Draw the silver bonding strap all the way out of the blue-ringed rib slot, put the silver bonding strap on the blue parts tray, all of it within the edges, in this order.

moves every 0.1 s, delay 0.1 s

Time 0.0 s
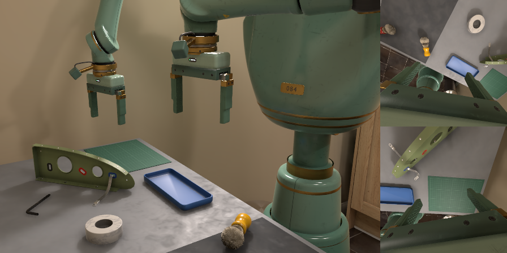C517 R446578528501600500423500564110e461464566 L509553449500600501423499564110e574490416

hold
B498503500
B492511500
R502499500 L502499500 B485521500
B480528500
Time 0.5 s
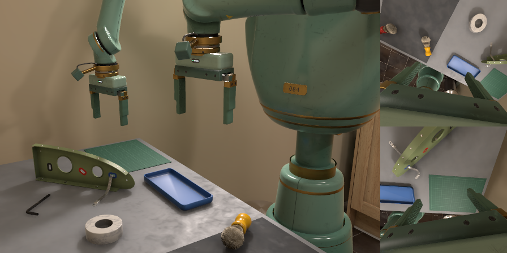C517 R451579528501600500423501564110e467464566 L514554449500600501423500564110e580490415

B478531500
B480528500
B485521500
B492511500
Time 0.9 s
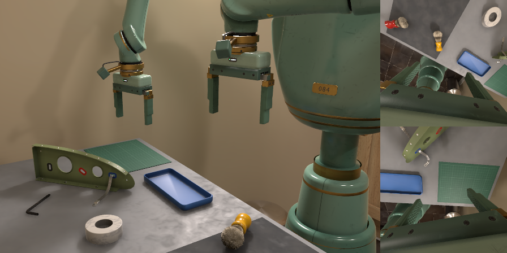C517 R466578526500600500423500564110e482464565 L530553447499600501423499564110e594490414

hold
hold
hold
hold
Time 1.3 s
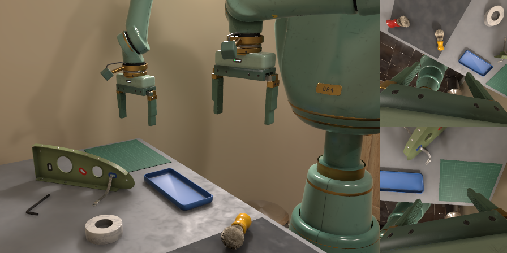C517 R467579526501600500423500564110e483464565 L530553447500600501423499564110e595490414

R499496496498497501460
R496494492495494503460
R493492489492492504460
R491490486491490505473
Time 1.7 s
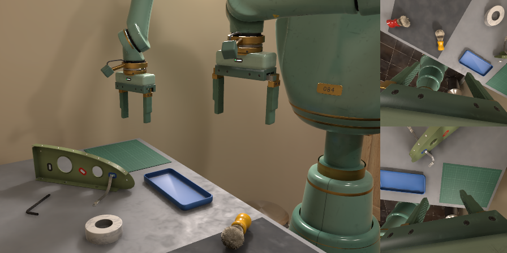C517 R465576523497600493419502558070e484464568 L531553447500600501423499564110e595490414

R491489484490488505500
R491488483490487505500
R490488483489488506500
R490488484489488506500
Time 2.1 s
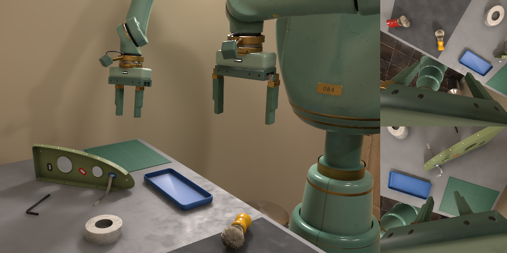C517 R461572517493598479410503543049e485466574 L531553447500600501423499564110e595490414

R491489484490488506500
R492489484490489505500
R493491487492491504500
R495494491494493503500
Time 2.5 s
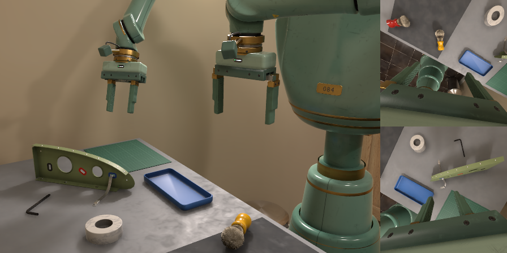C517 R457567509490592462403500525049e488471581 L531553447500600501423499564110e595490414

R498497495
hold
R500499500
hold
hold
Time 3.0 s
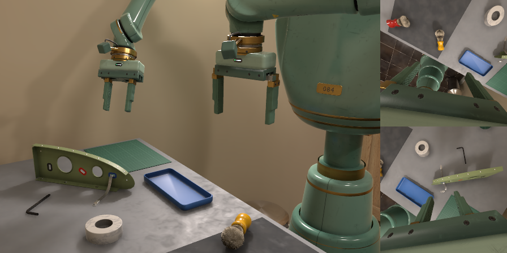C517 R456566508491591459403500522049e488472581 L531553447500600501423499564110e595490414

hold
hold
hold
R501499501
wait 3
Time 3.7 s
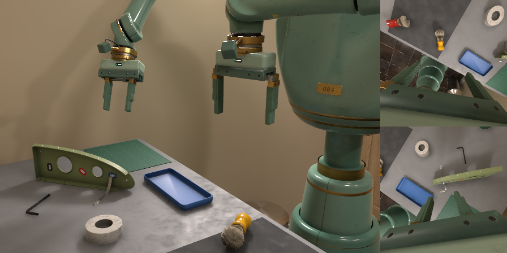C517 R456566508491591459403500523049e488472582 L531553447500600501423499564110e595490414

R500502500 L500501500
R500506500e499506499 L500506500e498497499
R500513500e500513500 L501513500e497498498
R500519500e499516498 L501519500e496504498
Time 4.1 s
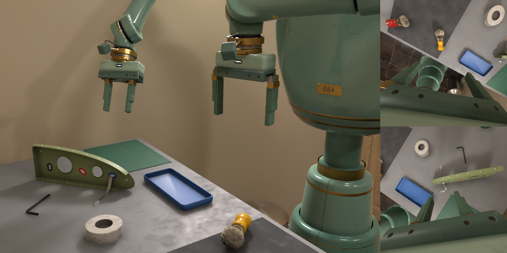C517 R456567508491591459403500522049e488473581 L530554447500600501423499564110e595490414

R500523499e497518496 L500524500e496509498
R500525500e498521497 L500525500e496513498
R501523500e500524501 L500522500e497514497
R501521500e501525504 L501521500e497515497
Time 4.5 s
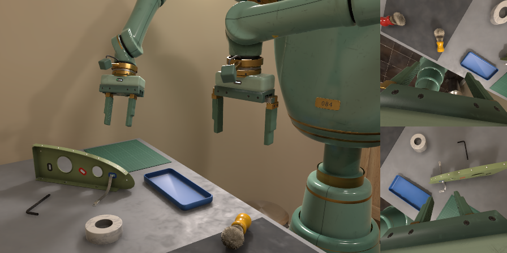C517 R456579508491591459403500522049e487484580 L530566447500600501423499564110e593495413

R501521501e500525503 L501520500e497515497
R500519500e501526504 L500520500e497515497
R500519500e502529507 L500519500e496515497
R500521500e503534508 L500521501e496516497
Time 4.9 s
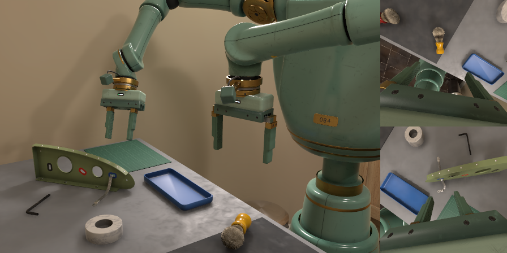C517 R456588508491591459403500522049e487496582 L530575447500600501423499564110e591502411

R500521500e504537509 L501521501e496515497
R501520500e502527505 L501519500e496514497
R501518500e499517500 L500517500e496513497
R500515500e496506495 L500515500e496511497
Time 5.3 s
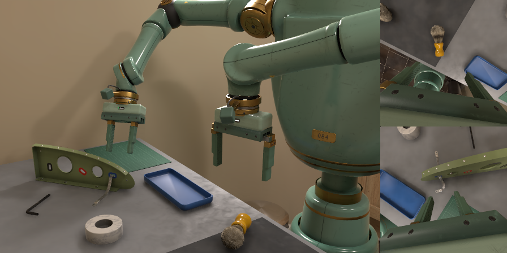C517 R456598508491591459403500522049e488508584 L531584447500600501423499564110e589508410

R500510501e495497492 L501511500e497507497
Le497501499
Re501500501
hold
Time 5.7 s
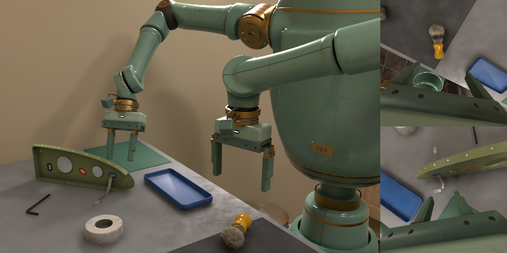C517 R456601508491591459403500522049e487507582 L531588447500600501423499564110e588510409

hold
R500501500
R500501498500500500480
R499505492
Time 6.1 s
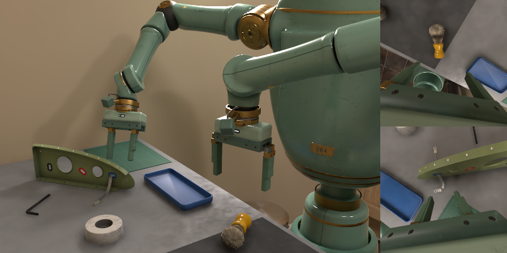C517 R456601508491591459403500522049e487508583 L531588447500600501423499564110e589509409

R496510487
R494514485500501501500
R494515483
R496514484
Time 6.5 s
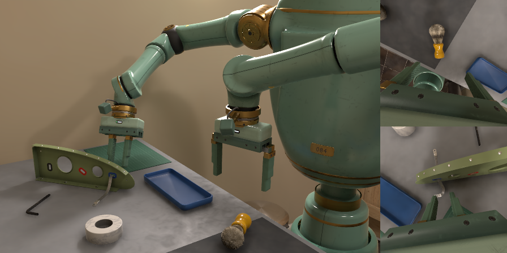C517 R455606502490591459403500523029e492536585 L531588448500600501423499564110e588510409

R498512489
R499511493
R499511495
R499506496
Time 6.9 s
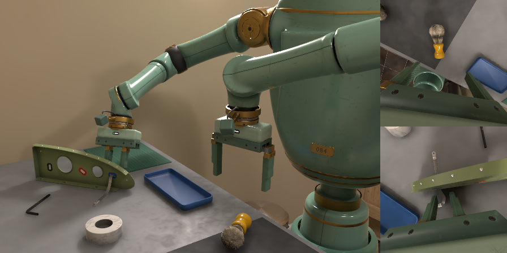C517 R454611498490591459403500523029e493543582 L531588447500600501423499564110e589510409

R500502499
R501500500
hold
R500499500500500500470
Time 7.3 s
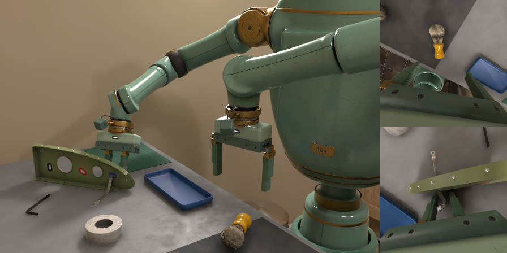C517 R453613497490591459403500523029e493545580 L531588447500600501423499564110e589510409

hold
hold
hold
R501499501
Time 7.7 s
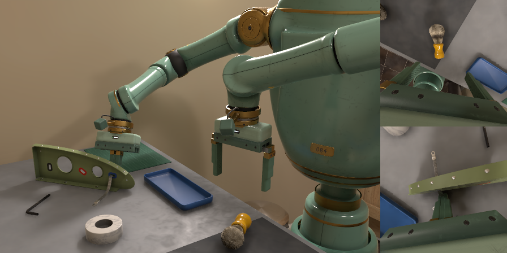C517 R453613497490591459403500523000e493545580 L531588447500600501423499564110e588510409

R505493506
R509485511
R511480515
R512479517501501499500
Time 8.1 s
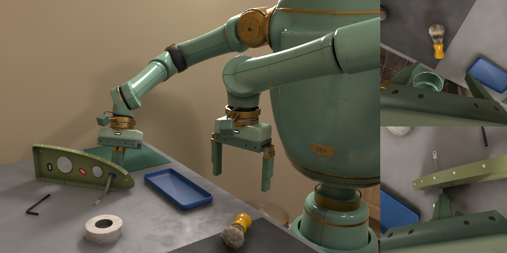C517 R456608500490591459403499523000e492534585 L531588447500600501423499564110e588510409

R513482518503501498500
R513486520505501497500e483414480
R511488522507502497500e491432478
R509487525508503498500
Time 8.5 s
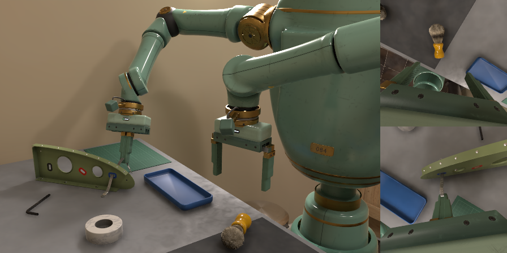C517 R460602507491593463403500525000e487508582 L531588447500600501423499564110e588509409

R507491522506503498500
R503495511503502499500
R501499503
hold
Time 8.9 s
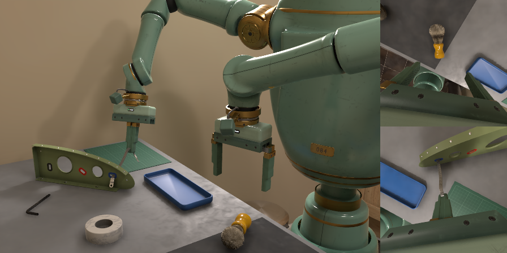C517 R463598515491595471404500529000e487494578 L531588447500600501423499564110e589510409

hold
hold
hold
hold
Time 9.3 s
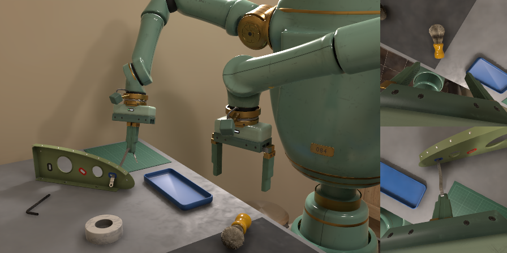C517 R463598515492596472404500529000e487494578 L531588447500600501423499564110e588510409

R500499502
R500498504500499500500
R500497505
R500498505500499500500
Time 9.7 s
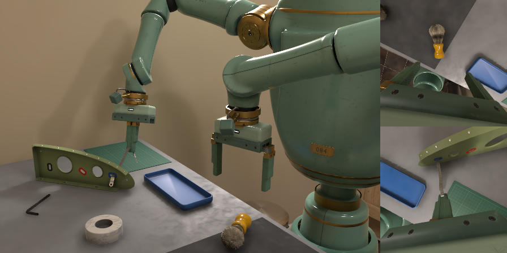C517 R463598516492595471404500528000e488492578 L531588447500600501423499564110e588510409

R500498505501498500500
R499498505
R499498505500499500500
R500498505500499500500
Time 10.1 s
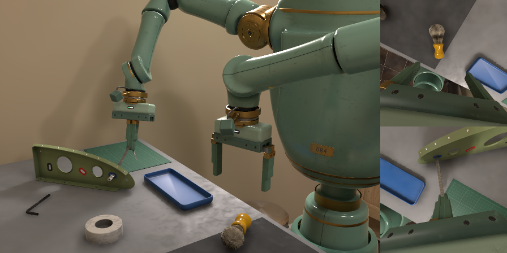C517 R462597518493596472403500526000e488492578 L531588447500600501423499564110e589510409

R500497506
R501500499500500500500
R501501496
hold
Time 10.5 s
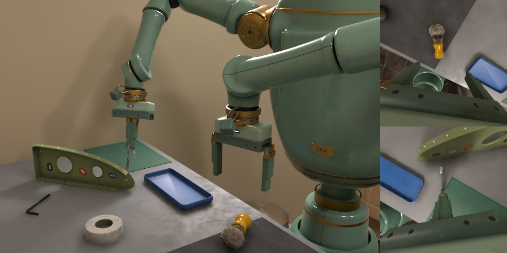C517 R462597519493596472403500525000e488491579 L531588448500600501423499564110e588510409

hold
R501499500
hold
hold
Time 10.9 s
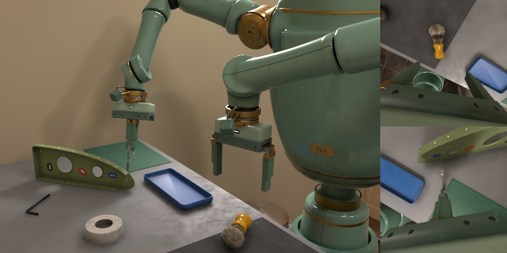C517 R462597519493596472403500525000e488491579 L531588447500600501423499564110e588510409

hold
R501498500
R502490497
R504479493500499500500
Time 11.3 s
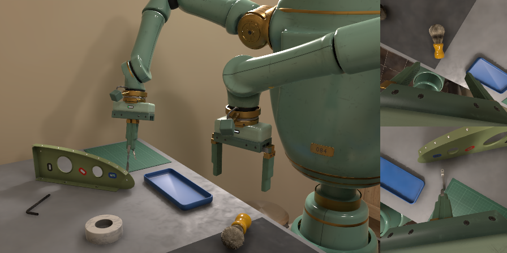C517 R463596519493596472403500525000e489490578 L531588447500600501423499564110e588510409

R507468488
R510462483501499500500
R516465479502499500500
R521472476503499499500
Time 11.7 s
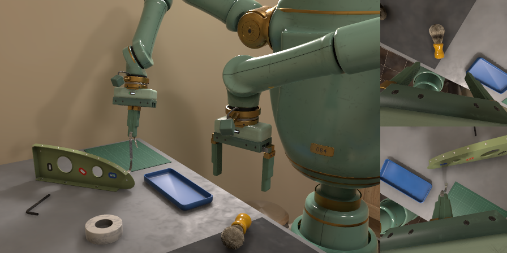C517 R465584514493596472403500524000e491482577 L531588447500600501423499564110e588510409

R524481474504499499500
R527489473504499499500e498479467
R529495473504500498500e497481460
R531499473505500498500e495489462
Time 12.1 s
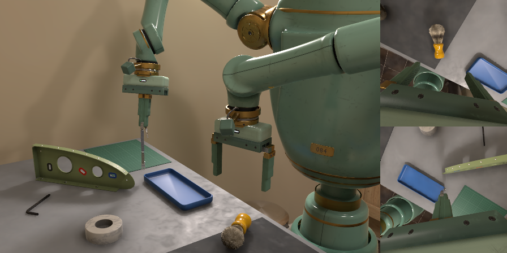C517 R475575503494597478403499523000e492471565 L531588447500600501423499564110e588510409

R531501474505499498500e492500468
R530502474504500498500e491504472
R530501474504500498500e492505469
R531501474504500499500e493506468
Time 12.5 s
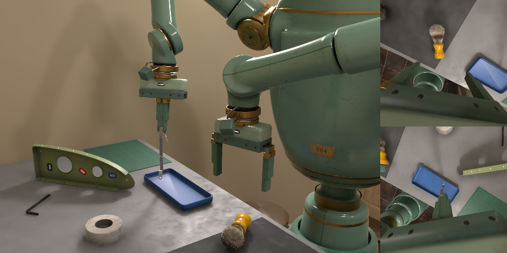C517 R488575491496599486403499523000e489469549 L531588447500600501423499564110e588510409

R529501476504500499500e493509470
R525502479504500498500e494511473
R520501482503500498500e495511479
R515500487e496509486
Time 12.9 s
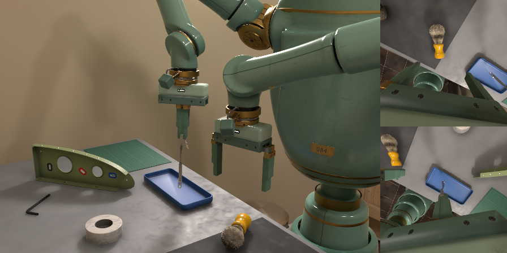C517 R501576480498600493403499523000e487471535 L531588447500600501423499564110e588510409

R508500493e497506494
R503500498500500500500
hold
hold
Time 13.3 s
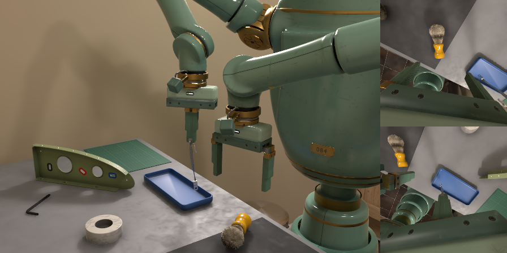C517 R505577477498600495403499523000e486474530 L531588447500600501423499564110e588510409

hold
hold
hold
hold
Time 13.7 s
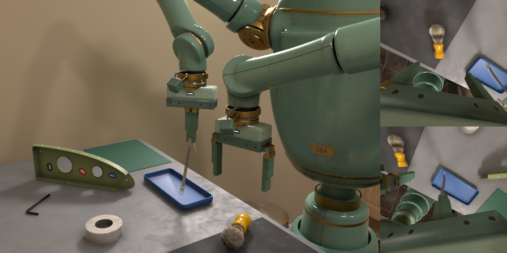C517 R505576477498600495403500523000e486474530 L531588447500600501423499564110e588510409

hold
hold
hold
hold
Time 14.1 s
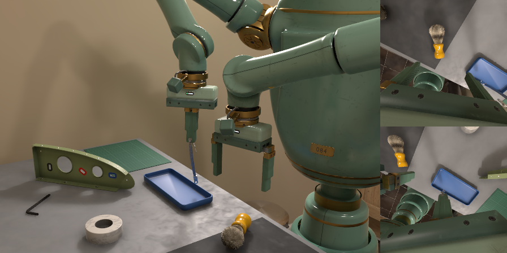C517 R505577477498600495403500523000e486474530 L531588447500600501423499564110e588510409

hold
hold
hold
hold
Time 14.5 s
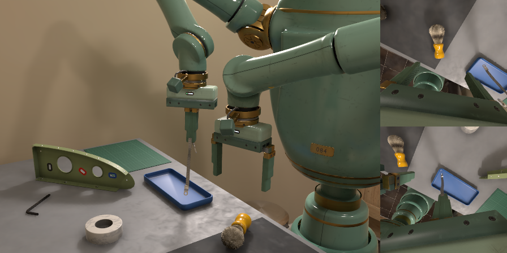C517 R505577477498600495403500523000e486474530 L531588447500600501423499564110e588510409

hold
hold
hold
hold
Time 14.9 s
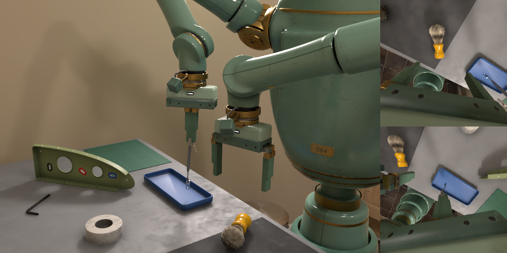C517 R505577477498600495403500523000e486474530 L531588447500600501423499564110e588510409

hold
hold
hold
hold
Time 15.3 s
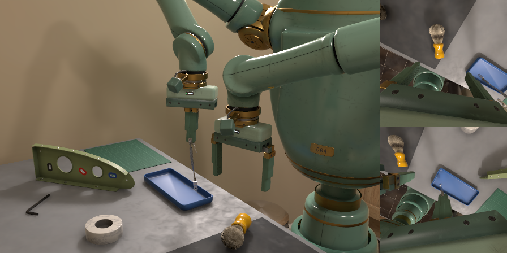C517 R505577477498600495403500523000e486474530 L531588447500600501423499564110e588510409

hold
hold
hold
hold
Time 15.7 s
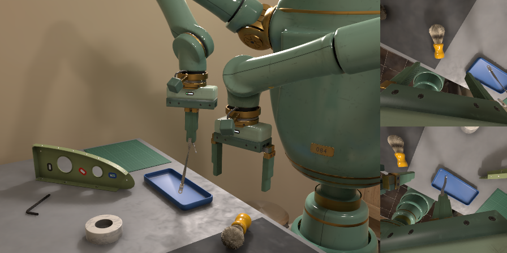C517 R505577477498600495403500523000e486474530 L531588447500600501423499564110e588510409

hold
hold
hold
hold
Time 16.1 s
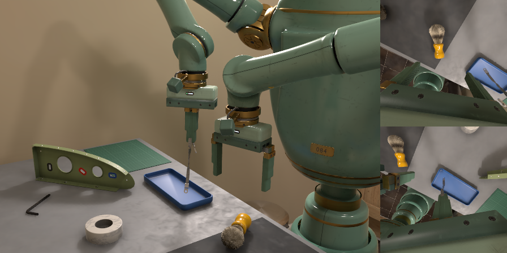C517 R505577477498600495403500523000e486474530 L531588447500600501423499564110e588510409

hold
hold
hold
hold
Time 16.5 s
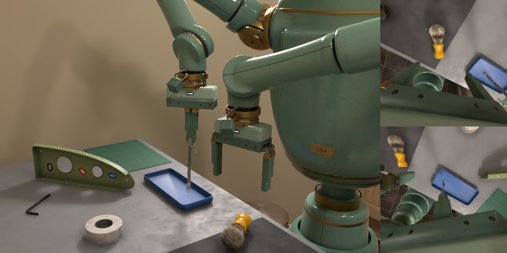C517 R505577477498600495403500523000e486474530 L531588447500600501423499564110e588510409

hold
R498509502e493511502
R496519504500500499500
R493524510
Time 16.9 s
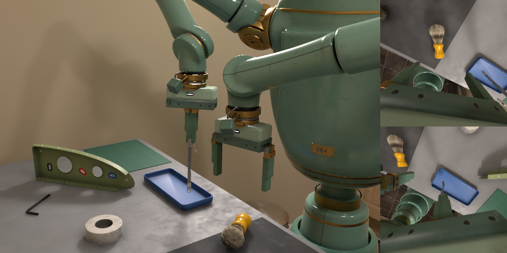C517 R505578477498600495403499523000e485476531 L531588447500600501423499564110e589510409

R490525515
R488526520
R487525523
R487524523
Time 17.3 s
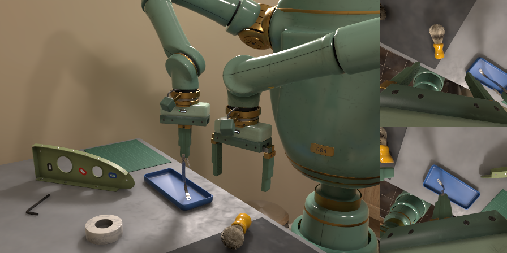C517 R500591484499600495403501523000e480486536 L531588447500600501423499564110e589510409

R487524522e492521521
R489521518
R492517514
R494515511
